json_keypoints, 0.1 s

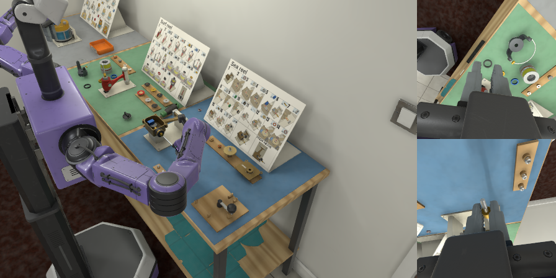R 404 -157 90, -6 50 -86, -99 -11 0, 13. L 167 696 256, 0 0 -100, 84 54 0, 17. Base. Camera -10 -1050 1043, 38 64 -67, 86 -51 0
{"right": {"points": [411.1, -216.6, 193.3, 420.4, -154.9, 89.5, 388.0, -158.6, 89.6]}, "left": {"points": [166.4, 696.2, 376.3, 182.5, 706.3, 256.3, 151.0, 685.9, 256.2]}, "base": [0.0, 0.0, 0.000]}

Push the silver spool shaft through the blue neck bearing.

{"right": {"points": [411.1, -210.8, 193.4, 414.4, -149.7, 89.6, 394.0, -152.0, 89.6]}, "base": [0.1, 0.0, 0.000]}
